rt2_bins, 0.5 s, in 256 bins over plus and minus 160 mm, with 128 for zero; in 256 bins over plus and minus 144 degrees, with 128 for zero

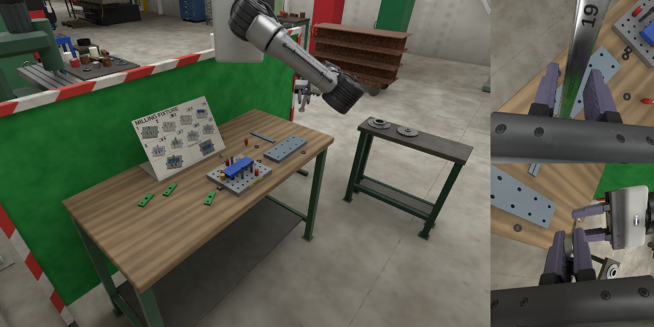R 300 102 1230, -34 60 -72, 0 77 64, 7. L 300 177 1153, 0 -76 -65, -100 0 0, 31. Base. Camera 93 -1244 1739, -5 82 -57, 100 6 -1

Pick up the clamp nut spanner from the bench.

0 128 128 128 128 128 128 255 128 137 136 128 128 128 157 128 128 128
